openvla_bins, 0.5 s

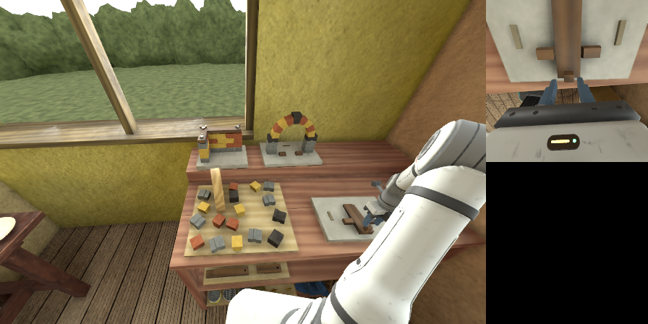R 538 254 715, 1 78 63, 100 -6 6, 39. Base. Head 8 39. Camera 753, 0 -77 -63

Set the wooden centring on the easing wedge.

62 92 123 122 58 72 140 128 128 128 128 128
